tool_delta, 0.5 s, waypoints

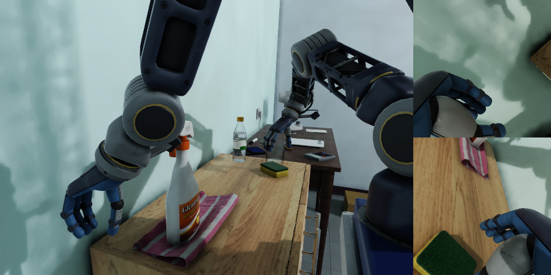R 276 244 918, 0 100 -1, -91 0 -42, 80, tips 13 -7 104, 18 85 105, 4 86 106, -11 86 102. L -165 220 352, 0 100 0, 96 0 -27, 25, tips 12 -20 105, 17 -58 105, 3 -58 105, -11 -58 102. Camera 352, 0 22 98, 100 0 0

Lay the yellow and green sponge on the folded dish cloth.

R492484511500499497501t500500500i499501500m500500500r500500500 L500500500499499501499t500501500i501499500m500501500r500500500
